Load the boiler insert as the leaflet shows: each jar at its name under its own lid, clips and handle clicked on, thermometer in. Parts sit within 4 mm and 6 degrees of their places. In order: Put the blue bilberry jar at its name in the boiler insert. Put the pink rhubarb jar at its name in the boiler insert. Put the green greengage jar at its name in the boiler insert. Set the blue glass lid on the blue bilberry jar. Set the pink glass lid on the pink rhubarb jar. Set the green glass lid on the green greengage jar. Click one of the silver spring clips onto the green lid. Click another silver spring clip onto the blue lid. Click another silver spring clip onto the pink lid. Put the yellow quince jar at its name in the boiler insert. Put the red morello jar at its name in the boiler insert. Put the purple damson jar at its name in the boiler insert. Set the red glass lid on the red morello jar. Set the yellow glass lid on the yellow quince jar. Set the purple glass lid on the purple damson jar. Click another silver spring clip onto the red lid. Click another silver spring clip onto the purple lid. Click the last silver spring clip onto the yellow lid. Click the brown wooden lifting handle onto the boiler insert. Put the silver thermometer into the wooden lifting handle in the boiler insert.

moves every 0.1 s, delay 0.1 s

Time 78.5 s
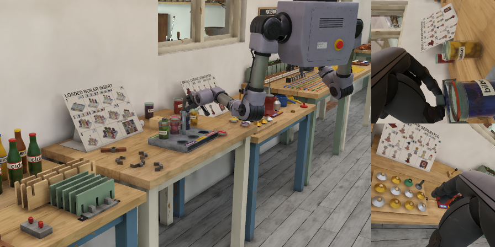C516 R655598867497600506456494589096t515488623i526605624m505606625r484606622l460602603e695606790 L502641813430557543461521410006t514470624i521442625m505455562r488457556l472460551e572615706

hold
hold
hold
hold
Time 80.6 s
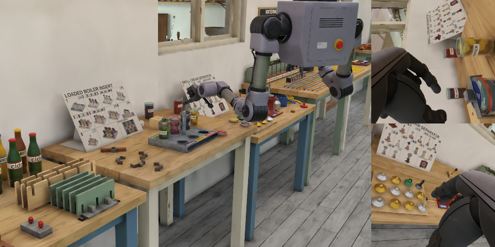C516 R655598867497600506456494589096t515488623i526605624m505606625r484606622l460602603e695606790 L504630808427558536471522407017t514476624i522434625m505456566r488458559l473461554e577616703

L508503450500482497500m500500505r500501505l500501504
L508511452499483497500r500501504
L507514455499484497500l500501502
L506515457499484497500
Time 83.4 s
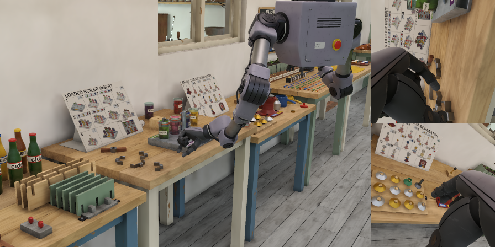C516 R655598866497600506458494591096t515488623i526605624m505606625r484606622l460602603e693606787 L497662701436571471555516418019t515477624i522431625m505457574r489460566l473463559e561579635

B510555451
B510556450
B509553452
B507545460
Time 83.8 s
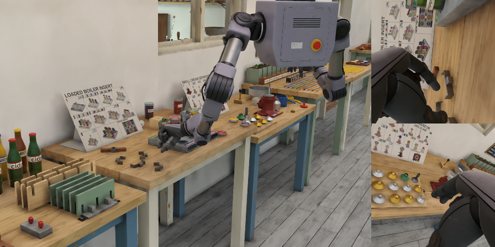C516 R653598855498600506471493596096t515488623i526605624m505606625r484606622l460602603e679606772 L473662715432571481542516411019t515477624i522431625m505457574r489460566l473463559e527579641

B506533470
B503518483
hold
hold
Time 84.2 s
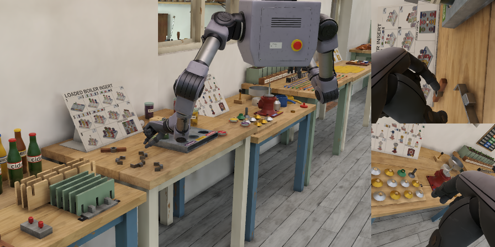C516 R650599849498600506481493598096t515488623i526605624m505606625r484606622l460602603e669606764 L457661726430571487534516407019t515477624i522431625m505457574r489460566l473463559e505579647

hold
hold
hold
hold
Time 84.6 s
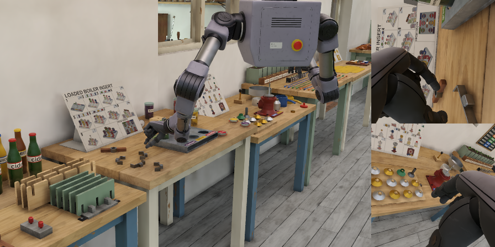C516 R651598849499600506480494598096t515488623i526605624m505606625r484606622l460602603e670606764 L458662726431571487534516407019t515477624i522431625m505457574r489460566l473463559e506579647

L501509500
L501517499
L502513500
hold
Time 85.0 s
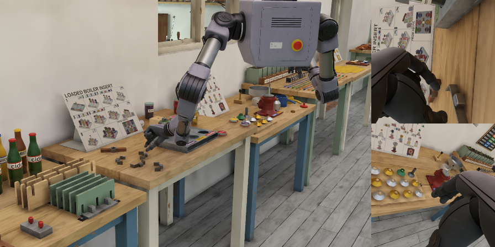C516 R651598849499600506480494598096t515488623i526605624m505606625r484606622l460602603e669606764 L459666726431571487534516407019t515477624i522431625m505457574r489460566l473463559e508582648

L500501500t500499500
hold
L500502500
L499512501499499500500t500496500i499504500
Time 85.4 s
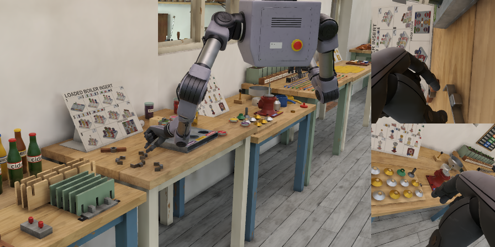C516 R651598849499600506480494598096t515488623i526605624m505606625r484606622l460602603e669606764 L459667726431571487534516407018t515477624i522431625m505457574r489460566l473463559e509583649

L499521502499498500500
L500518502t500496500
L500509500t500497500i499504500
Lt500497500
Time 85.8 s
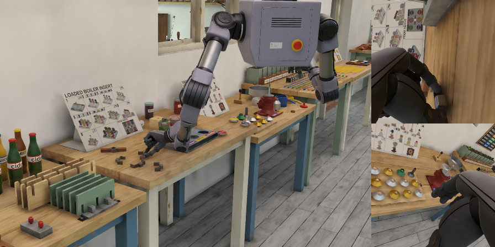C516 R651598849499600506480494598096t515488623i526605624m505606625r484606622l460602603e669606764 L458673726431571485535516408012t515472624i522435625m505457574r489460566l473463559e512588652

L500501500t500497500i499504500
Lt500496500i499504500
Li499504500
Lt500501500i500501500
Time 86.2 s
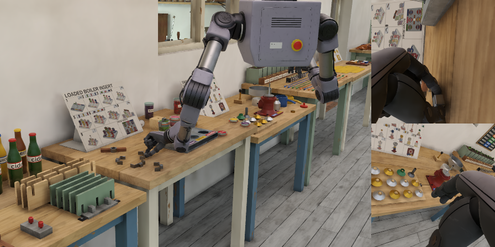C516 R651598849499600506480494598096t515488623i526605624m505606625r484606622l460602603e669606764 L458674726431571485535515408006t515469624i522439626m505457574r489460566l473463559e512588652

Lt501497499i500504498
L500501499t501492498i499508497m500500497r500500497l500500498
Lt501488497i499510497
Lm500500497r500500497l500500497
L500499500t502489497i499510497m500500497r500500497
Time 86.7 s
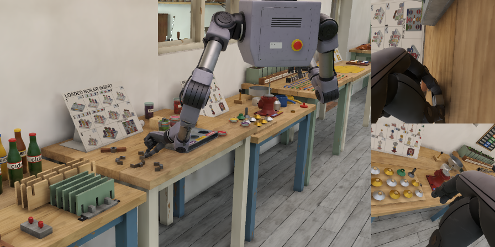C516 R651598849499600506480494598096t515488623i526605624m505606625r484606622l460602603e669606764 L458674726431571485535515408005t514468624i522441625m505456572r489460564l473463558e512588652

L500495500m500500497l500500498
L499489502500500499500m500500497r500500497l500500498
L495484509499502495500i499510496m500500497r500499497l500500498
L490481518498504490500
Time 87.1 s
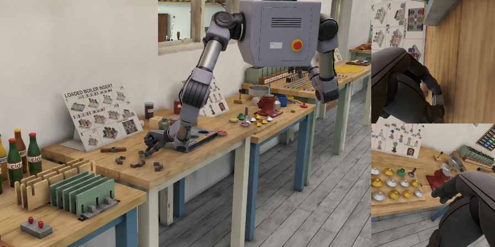C516 R651598849499600506480494598096t515488623i526605624m505606625r484606622l460602603e669606764 L458672726431571485535515408004t514468624i522441625m505456568r489460560l473463555e511587651

L488483523497504488500m500500497r500499497l500499498
L488486525498504488500
L489488526498505488500
L488488526498505489500m500499498r500499499l500499498
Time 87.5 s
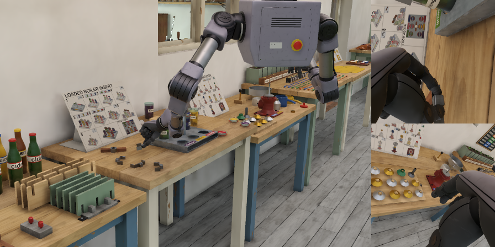C516 R651598849499600506480494598096t515488623i526605624m505606625r484606622l460602603e669606764 L454665735443581487531506405004t514468624i522441625m505456565r488459557l473462553e498581653

L488488526498504488500
L488489525498504488500
L488489526498504488500
L488489526498504488500r500499500l500499500
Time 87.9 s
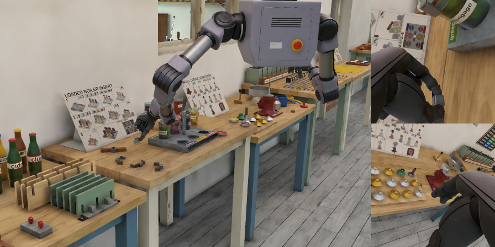C516 R651598849499600506480494598096t515488623i526605624m505606625r484606622l460602603e669606764 L449660748460591488524497403005t514468624i522441625m505455563r488458556l472461551e479572662

L488489525498504488500
L488490523498504489500
L490492521498503490500
L491492520498503491500
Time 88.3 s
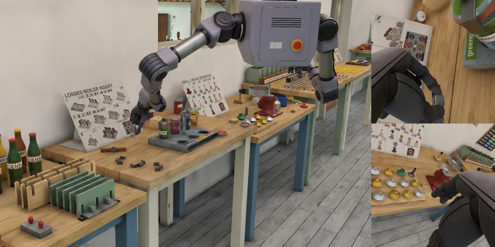C516 R651598849499600506480494598096t515488623i526605624m505606625r484606622l460602603e669606764 L445656758473595487518492402005t514468624i522441625m505455563r488457556l472460551e470566670

L491492519498503491500
L492492518499503491500
L495492519499503491500
L498491519498503491500
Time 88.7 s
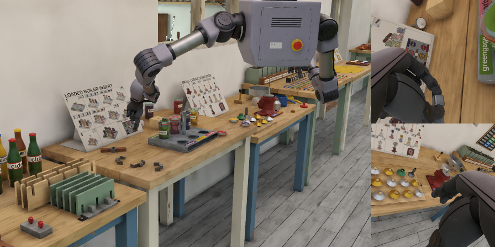C516 R651598849499600506480494598096t515488623i526605624m505606625r484606622l460602603e669606764 L441652766486598486511487401005t514468624i522441625m505455563r488457556l472460551e464563679

L505488522498504489500
L512486524498505487500
L521485522497506485500
L530485520497506483500
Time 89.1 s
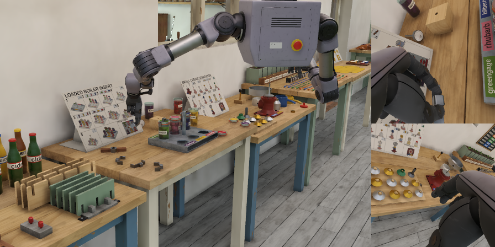C516 R651598849499600506480494598096t515488623i526605624m505606625r484606622l460602603e669606764 L444647775501599483503483401005t514468624i522441625m505455563r488457556l472460551e463566686

L533486517497506483500
L534487515497506483500
L534486516497507482500
L534486516497507483500
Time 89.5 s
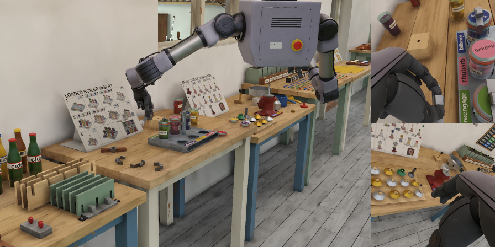C516 R651598849499600506480494598096t515488623i526605624m505606625r484606622l460602603e669606764 L460640784527594477486480403005t514468624i522441625m505455563r488457556l472460551e466576697

L535486516497506483500t504489497
L534488515496506483500
L535492515496506482500
L534497515497506483500
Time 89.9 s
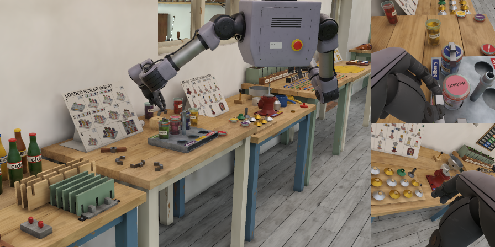C516 R651598849499600506480494598096t515488623i526605624m505606625r484606622l460602603e669606764 L475635790545584470473480406005t515468624i522441625m505455563r488457556l472460551e470583705

L524507511498505486500
L512514506498504490500
L505511502499502495500
hold
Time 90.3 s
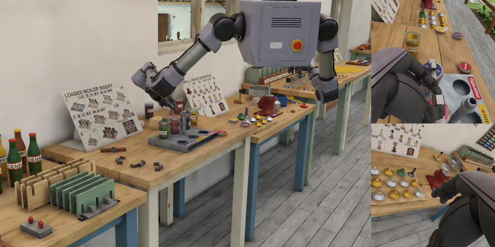C516 R651598849499600506480494598096t515488623i526605624m505606625r484606622l460602603e669606764 L486636794559572463462484409005t515468624i522441625m505455563r488457556l472460551e478592716

L499501500500500500500
hold
hold
hold
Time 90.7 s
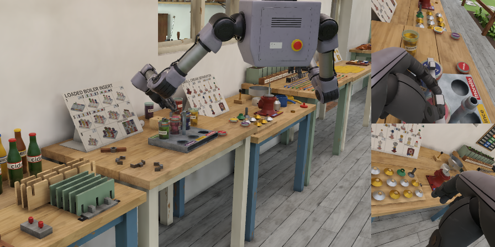C516 R651598849499600506480494598096t515488623i526605624m505606625r484606622l460602603e669606764 L486637794560571462461484409005t515468624i522441625m505455563r488457556l472460551e479592718

hold
hold
L500500499
Lt501489497
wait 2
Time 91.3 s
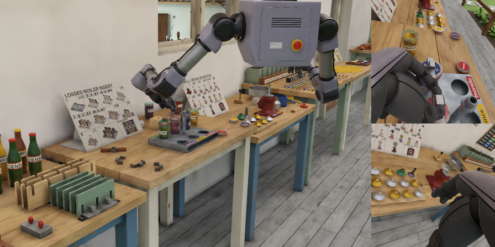C516 R651598849499600506480494598096t515488623i526605624m505606625r484606622l460602603e669606764 L486637794560571462461484409005t515468624i522441625m505455563r488457556l472460551e479592717

L501502499
L501506499501500500500
L501511499
L501516500
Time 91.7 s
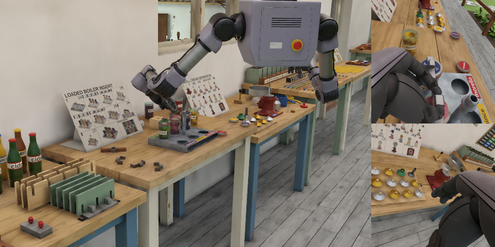C516 R651598849499600506480494598096t515488623i526605624m505606625r484606622l460602603e669606764 L486639794560571463461485409005t514468624i522441625m505455563r488457556l472460551e480593717

L501516499
L502514498
L502512497
L503513495
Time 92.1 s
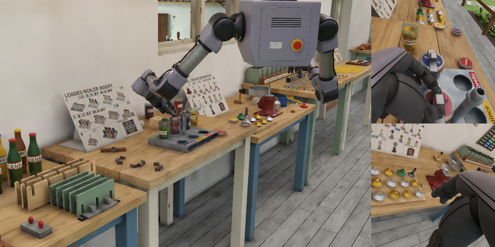C516 R651598849498600506480493598096t515488623i526605624m505606625r484606622l460602603e669606764 L487644794560571463461485409005t515468624i522441625m505455563r488457556l472460551e482595718

L504514494
hold
L503510494
L502505496
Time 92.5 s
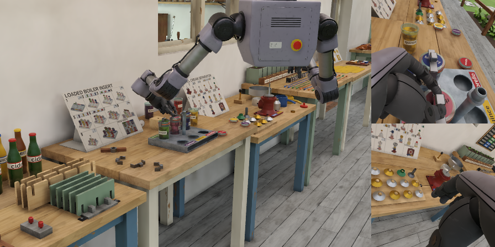C516 R650599849498600506480493598096t515488623i526605624m505606625r484606622l460602603e669606763 L487645794560571463461486409005t517468624i522441625m505455563r488457556l472460551e482595719

L501498498
L500492500
L500491501
Lt503491497i499511496
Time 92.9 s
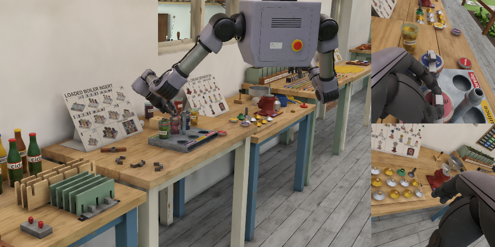C516 R651599849499600506480494598096t515488623i526605624m505606625r484606622l460602603e669607764 L487643794560571463461485409005t514467624i522440625m505455563r488457556l472460551e482595718

hold
hold
L499500499499496500500t504490497
L499501499499492500500
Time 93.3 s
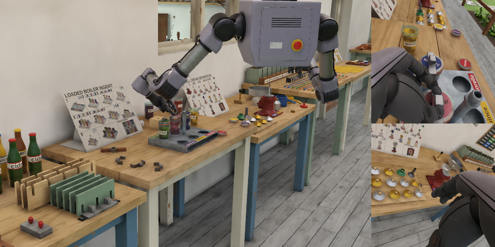C516 R651598849499600506480494598096t515488623i526605624m505606625r484606622l460602603e669606764 L487642794560571463462485409005t514468624i522440625m505455563r488457556l472460551e481594718

L499503498499494500500
L500504499
L500503500
L500501500
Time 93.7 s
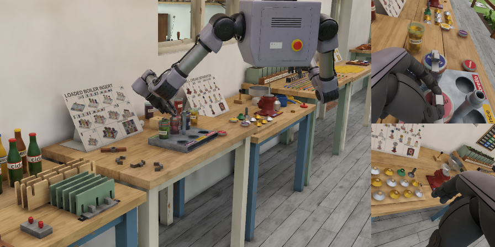C516 R651598849499600506480494598096t515488623i526605624m505606625r484606622l460602603e669606764 L487644793563571467469484406005t514468624i522440625m505455563r488457556l472460551e481594714

L499499500t504490497
L500499500
L500500500t503493498i499508497
Lt501497499i500503499
L500499500t499500500i500499500
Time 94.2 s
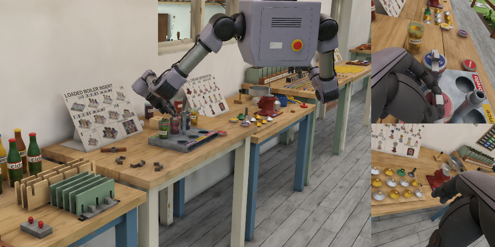C516 R651598849499600506480494598096t515488623i526605624m505606625r484606622l460602603e669606764 L487644793562571467469484406005t515468624i522440625m505455563r488457556l472460551e481594714

L500498500t500501500
L500498500i500499500
L500493500t501501500i500499500
L501488503501500500500t500503500i500497500
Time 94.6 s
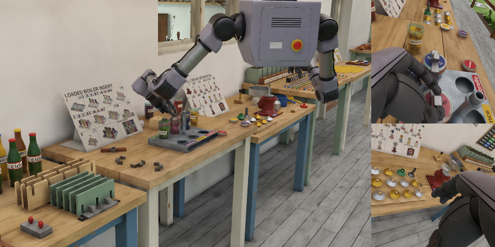C516 R651598849499600506480494598096t515488623i526605624m505606625r484606622l460602603e669606764 L487643793563571467469484407008t514470624i522439625m505455563r488457556l472460551e480594714

L507484517504503505500t500507500i500493500m500501503r500501503l500501502
L515484532508505510500m500501507r500502506l500501504
L521492542510506513500t501504500i501495500m500501508r500503507l500501504
L521501544510506513500m500500506r500502506l500501505
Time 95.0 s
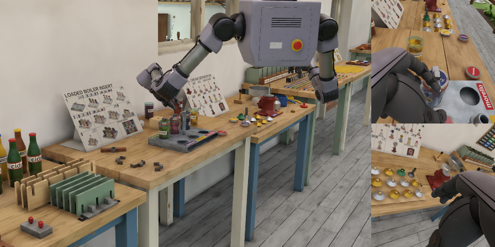C516 R651599849499600506480494598096t515488623i526605624m505606625r484606622l460602603e669606764 L492637806551581471464489407017t514476624i522432625m505457569r489459561l473461555e486597722

L518504537508506510500m500500505r500501504l500501504
L514503528506504508500l500501503
L507502514503502505500
Lr500500501l500500501
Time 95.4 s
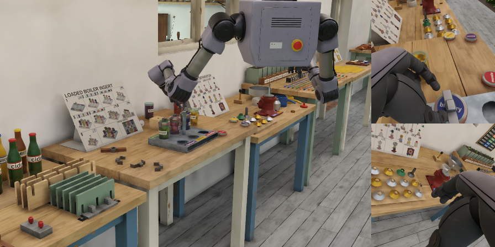C516 R651598849499600506480494598096t515488623i526605624m505606625r484606622l460602603e669606764 L497639818540588475460493409018t515477624i522431625m505457574r489460565l473462559e495601732

hold
hold
hold
L500500500t500504501i500494501m500500504
Lt500514503i502483503m500495523
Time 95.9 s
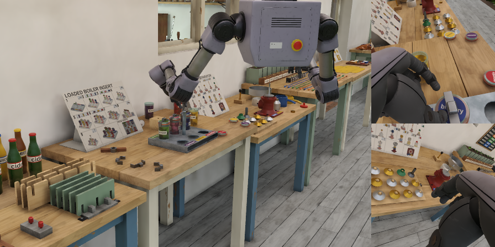C516 R651598849499600506480494598096t515488623i526605624m505606625r484606622l460602603e669606764 L497639818539589476460493409018t515477624i523430625m505457574r489460566l473462559e497601733

Lt500526501i502475501m500476542
Lt500529498i503472498m500445544
Lt500522497i502481497m500445527
Li501490497m500464507
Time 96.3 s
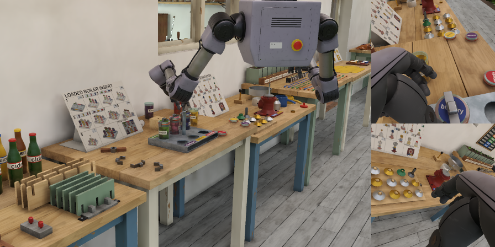C516 R651598849499600506480494598096t515488623i526605624m505606625r484606622l460602603e669606764 L497639818539589476460493409080t515505625i525400626m505420624r489460566l473462559e497601734

Lm500484500
hold
L501501503501500501500t500499500i499505501m500503500
L509503520505503506500t500495501i499509501m500509499
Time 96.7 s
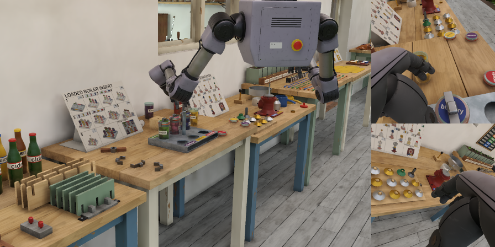C516 R651598849499600506480494598096t515488623i526605624m505606625r484606622l460602603e669606764 L497639818539589476460493409096t515512623i526395624m505394626r489460566l473462559e497601734

L518505538509506511500t500492501i499511501m500511499
L524505546510507513500t500490501i499506500m500510500
L523505546511507515500i499506500m500505500
L522505545511507515500t500494500i500505500m500504500
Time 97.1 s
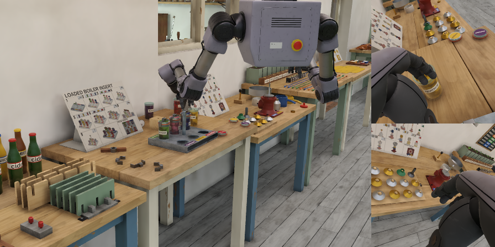C516 R651598849499600506480494598096t515488623i526605624m505606625r484606622l460602603e669606764 L504642834523596485453497412081t515502624i525406625m505407625r489460566l473462559e508602745

L523506546511507514500t500495500
L519505538509506512500t500495500m500503500
L514503527507504509500t500498500m500501500
L508501515505502505500t500499500
